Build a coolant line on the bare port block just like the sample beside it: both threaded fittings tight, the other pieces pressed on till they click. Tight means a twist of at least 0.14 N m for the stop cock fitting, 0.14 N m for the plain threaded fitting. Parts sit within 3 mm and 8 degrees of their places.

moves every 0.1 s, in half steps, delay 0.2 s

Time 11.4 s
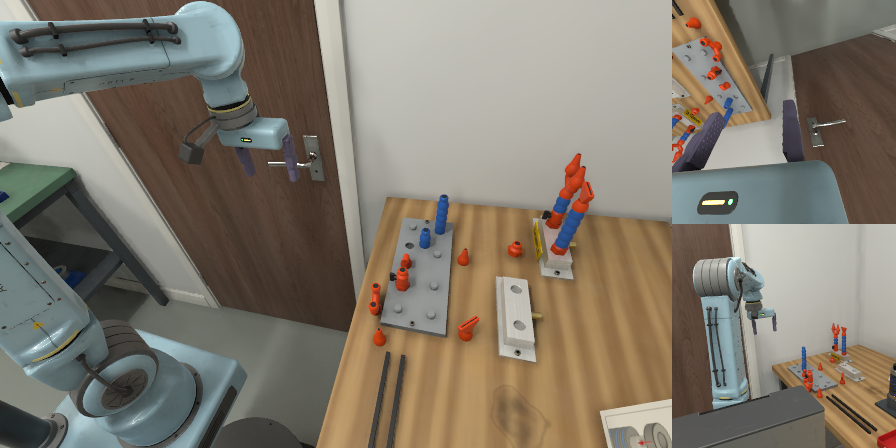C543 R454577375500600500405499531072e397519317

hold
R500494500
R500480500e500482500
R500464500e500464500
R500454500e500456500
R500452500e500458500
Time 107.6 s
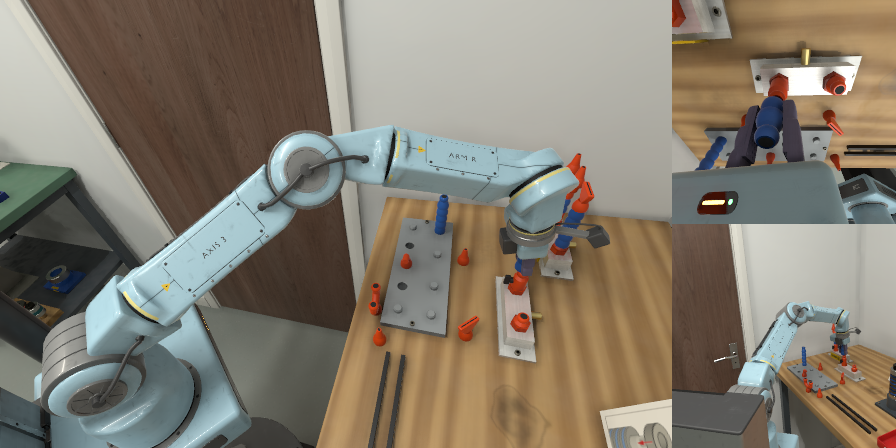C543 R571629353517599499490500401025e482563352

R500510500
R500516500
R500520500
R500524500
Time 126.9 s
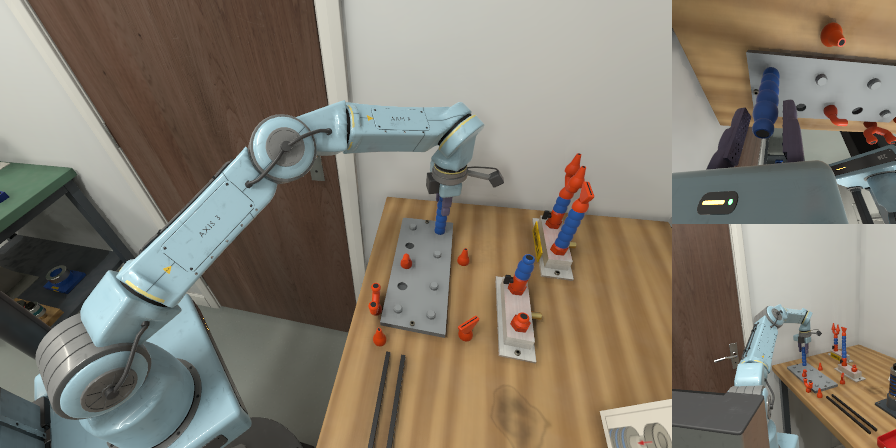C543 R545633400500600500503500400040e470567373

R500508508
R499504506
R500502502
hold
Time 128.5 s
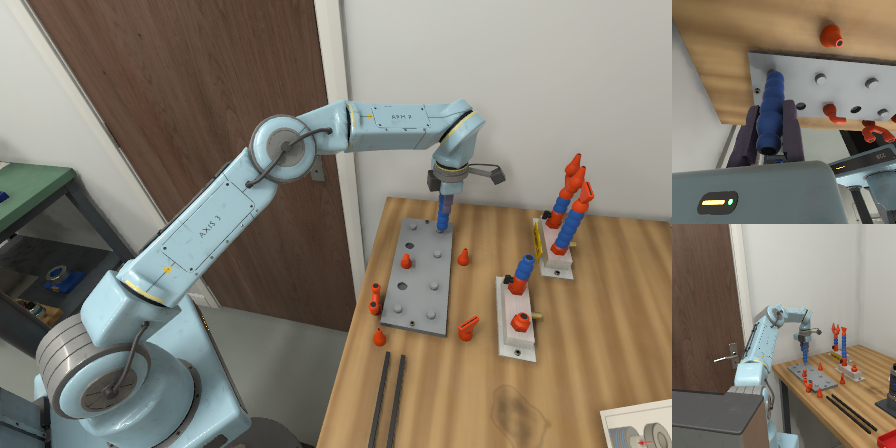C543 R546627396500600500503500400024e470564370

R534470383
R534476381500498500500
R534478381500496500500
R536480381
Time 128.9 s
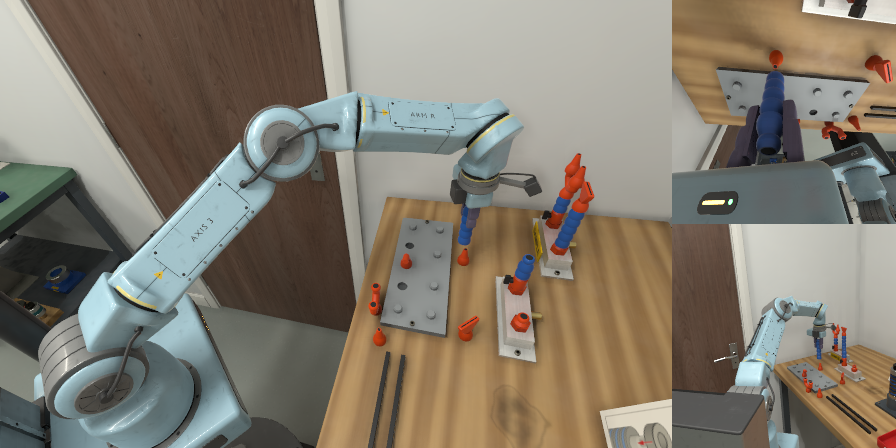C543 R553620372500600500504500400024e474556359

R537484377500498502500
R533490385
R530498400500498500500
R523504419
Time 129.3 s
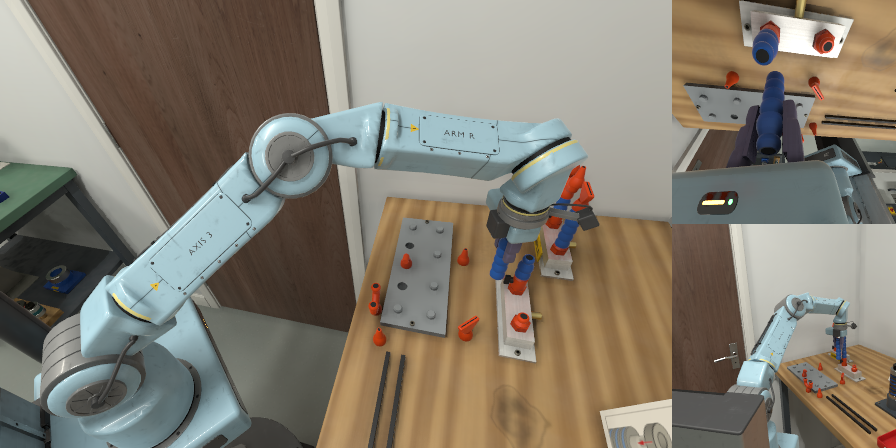C543 R561616346500600500506500400024e481555346

R512506456
R505502487
hold
R500500500
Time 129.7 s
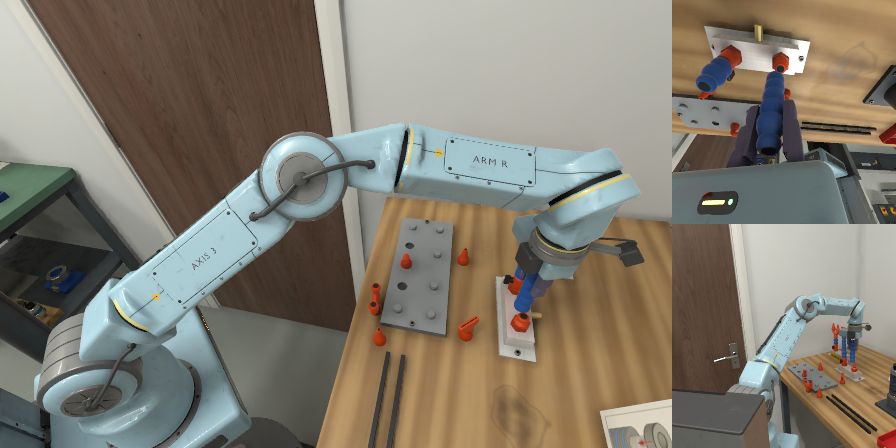C543 R565617335500600500507500400024e484556340

R500502498
R503506495
R507510489
R506514491
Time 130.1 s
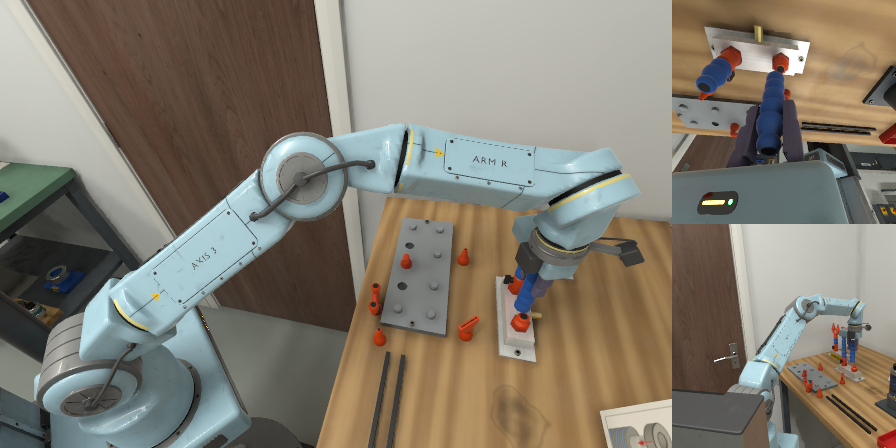C543 R565618335500600500507500400024e485557340

R505516495
R502514499
R500510498
R500508500
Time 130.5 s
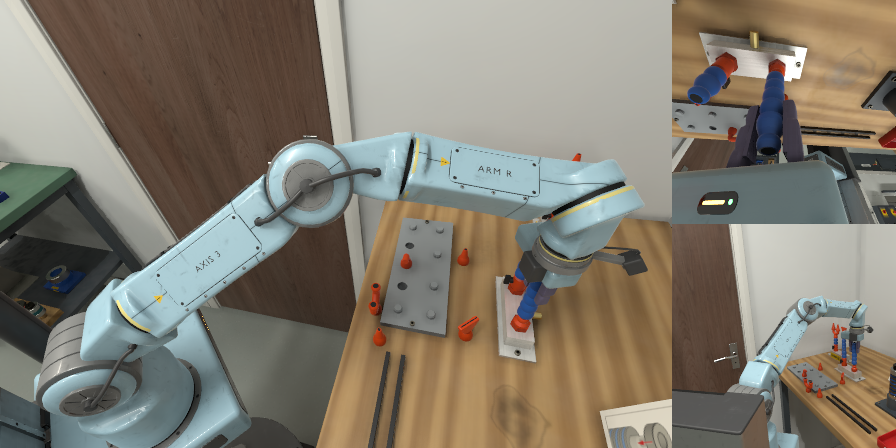C543 R566621333500600500507500400024e486559339

R500510500
R500510500
R500510500
hold
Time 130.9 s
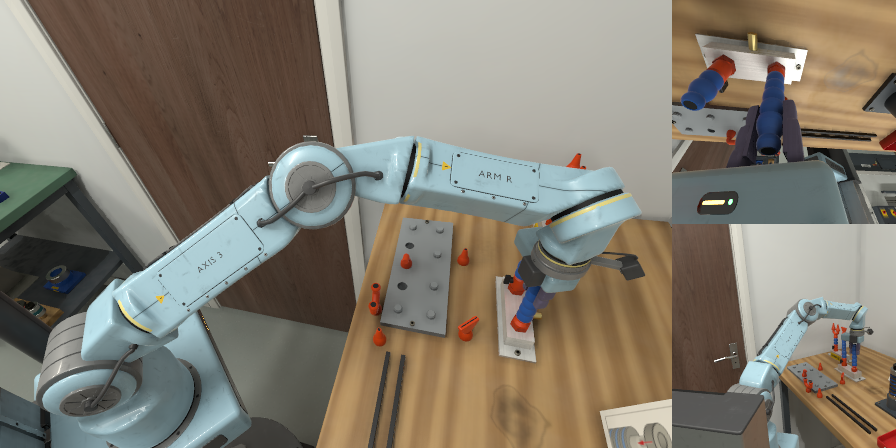C543 R566623333500600500507500400024e486559339

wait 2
R500500500
R500502500
R500504500
R500506500
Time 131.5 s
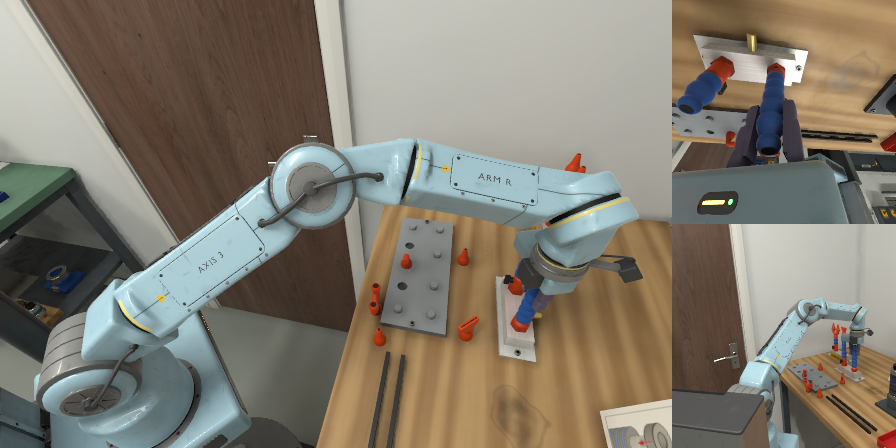C543 R566624333500600500507500400024e486560339

R500506500
R500508500
R500510500
R500512500
R502514500
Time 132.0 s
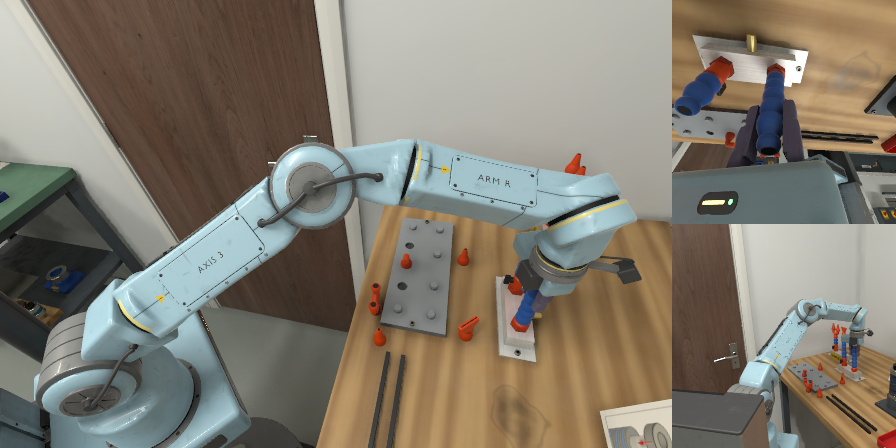C543 R566624333501600501507500400024e486560340

R502518500
R502520500
R500522500
R500524500
R501526502
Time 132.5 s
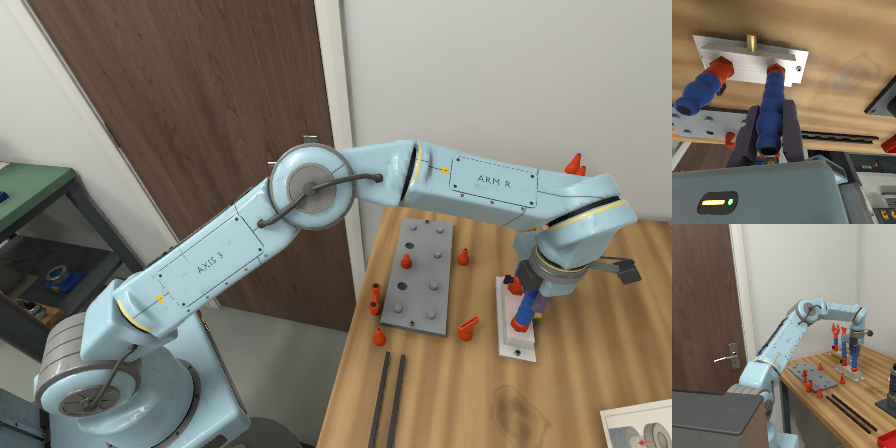C543 R566625333501600501507501400024e486560339

R501528502
R502530500
R502532500
R504502501500500500500
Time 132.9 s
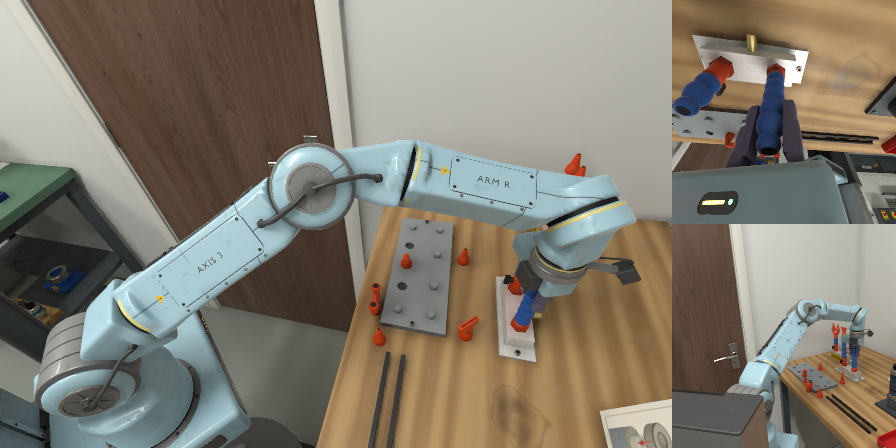C543 R566625333501600501507501400024e487560340

hold
R502502500
hold
hold
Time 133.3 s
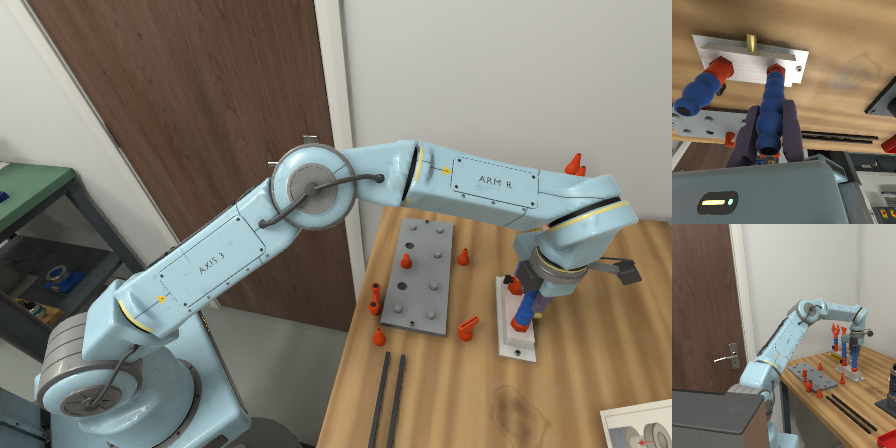C543 R566625333500600501507501400024e486560340

hold
R501500502498500500500
R502496500
hold
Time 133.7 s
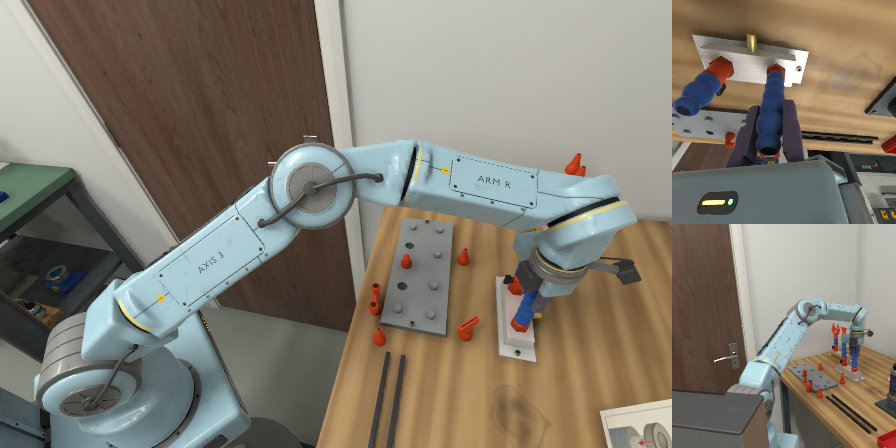C543 R566625333500600500507500400024e486560340

R500496500
hold
hold
R500500500500500500500
hold
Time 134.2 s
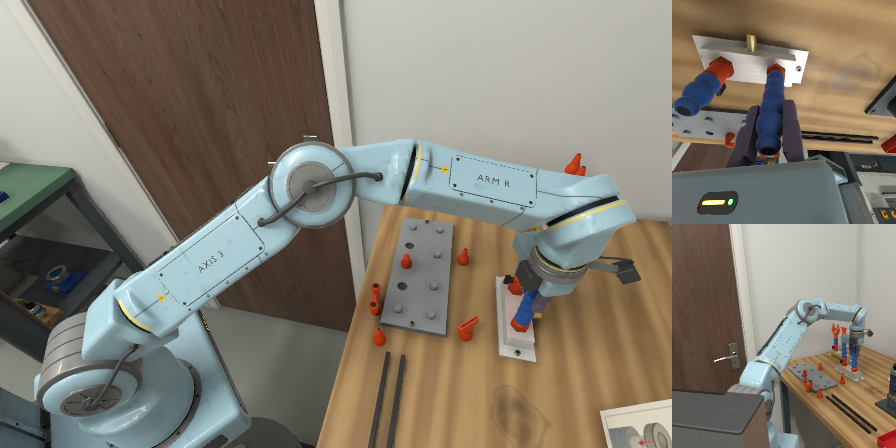C543 R566625333500600501507500400024e486560340

hold
hold
R500500500500500500512
hold
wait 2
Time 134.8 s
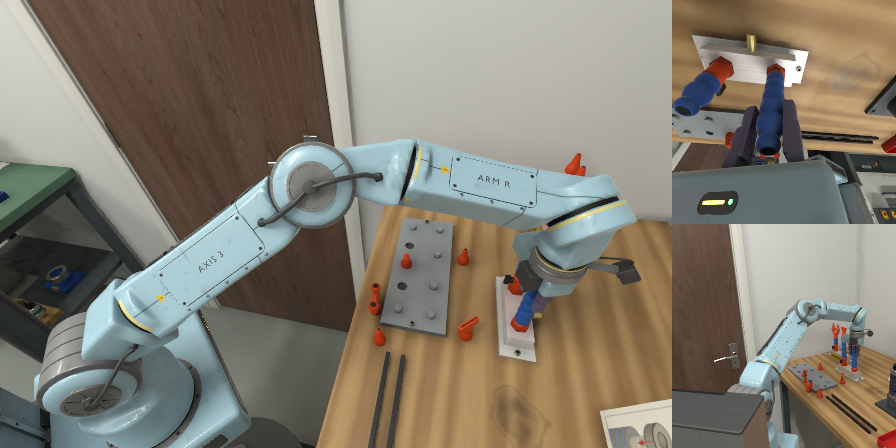C543 R566625333500600501507501400036e486560340

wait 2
R501492496
R500480492
R496458493
R485446501498500500500
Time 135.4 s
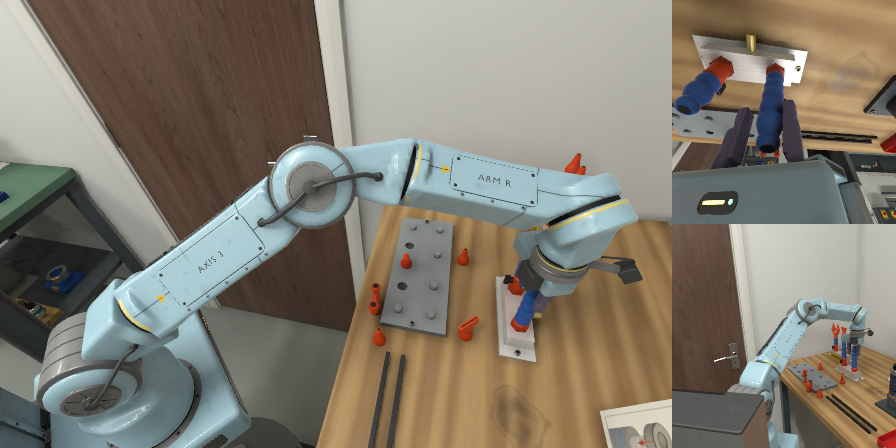C543 R566623332501600501507500400036e486559339

R457458508498504500500
R426482516500506502500
R408498517500508500500
R399512519500512500500
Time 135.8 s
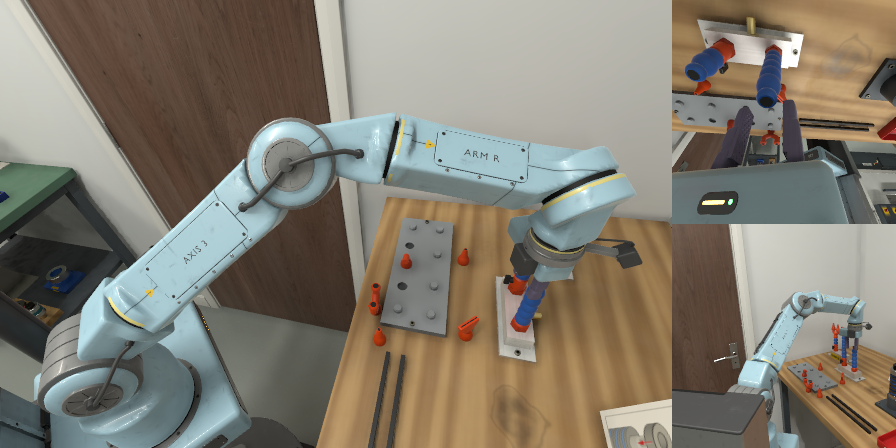C543 R557615334500600500505500400036e478548343

R390522521500514502536
R390528523500514502500
R390532523500514500500
R392534522500514500500
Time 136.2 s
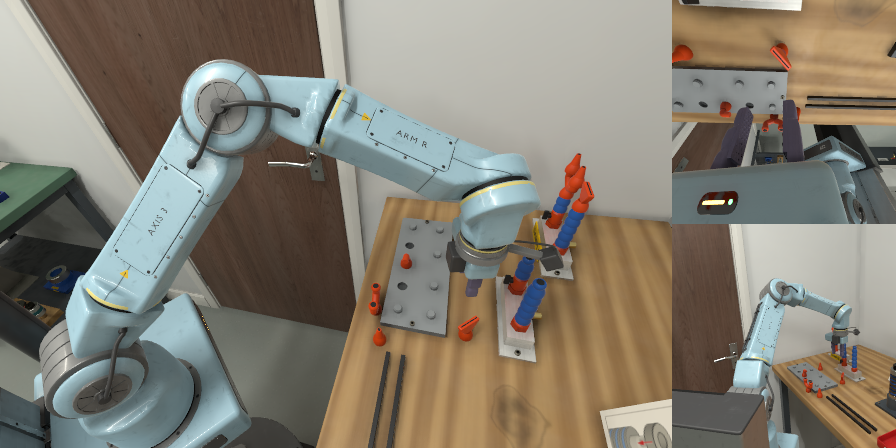C543 R534619338500600500495500400045e461536353

R395538520500514502500
R396540521500512502500
R409542520500510500500
R425542515500508500500
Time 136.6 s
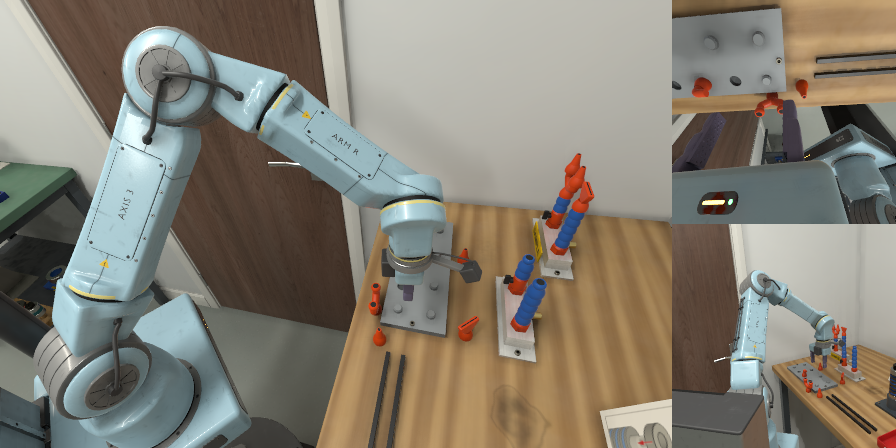C543 R511627343500600500485500401072e446529358

R453530509
R481514504
hold
hold
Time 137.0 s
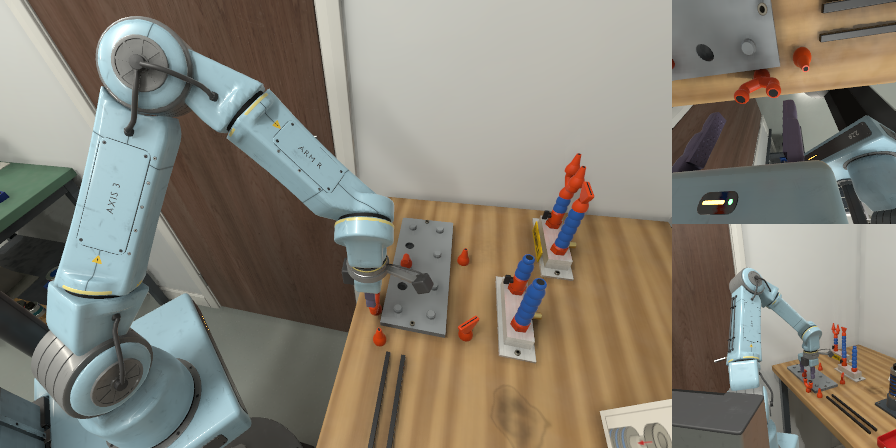C543 R499634345500600500482500402072e442527360

hold
R504514499
R507528496
R505532497
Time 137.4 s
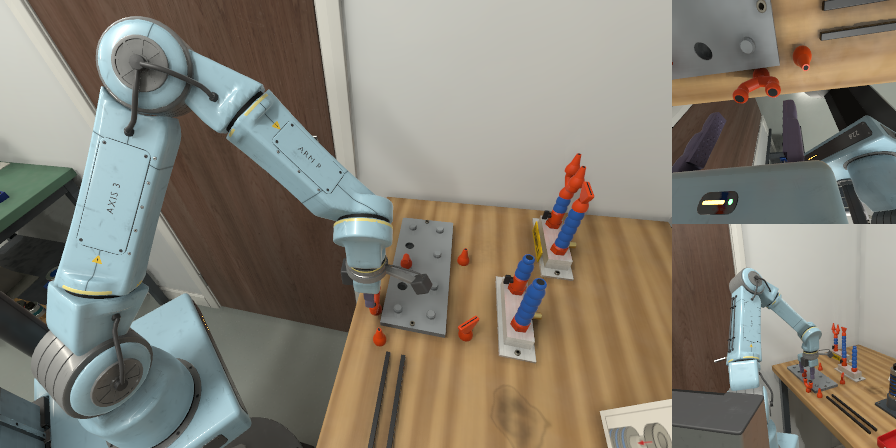C543 R499635345500600500482500402072e443528360

R500530500
R500526500
R501520502500498500496
R501514504
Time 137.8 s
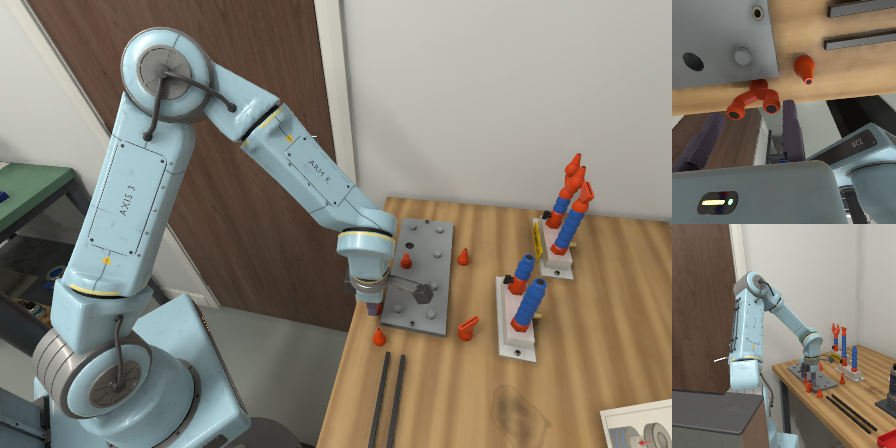C543 R500641344500600500482500402072e447532362

R501508506
R501504504
hold
R500500502
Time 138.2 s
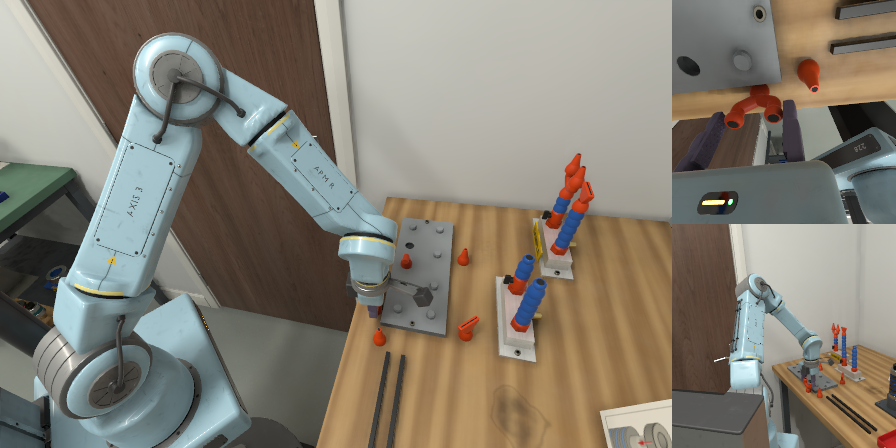C543 R500644345500600500482500402068e448533362

R500500502500500500460
R500500500500500500460
R500500500500500500460
R500500500500500500490
R500500500500500500490
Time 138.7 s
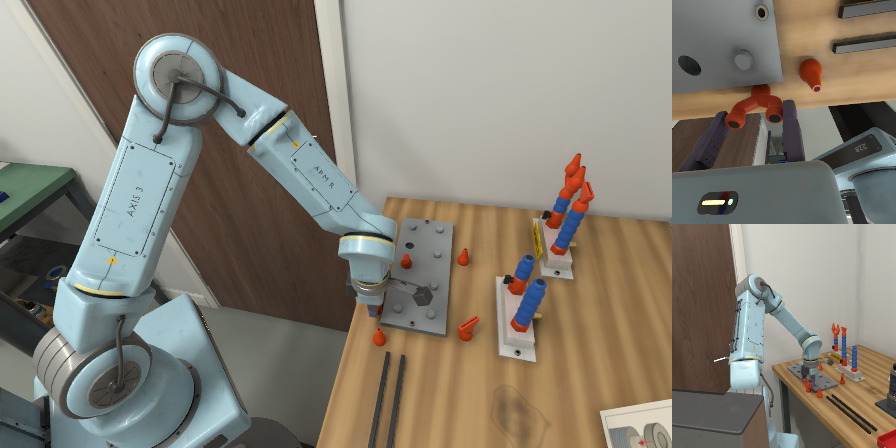C543 R500644346500600500482500402062e448533363

R500500500500500500490
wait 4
R508470500
R522440501500502500500
R549428501
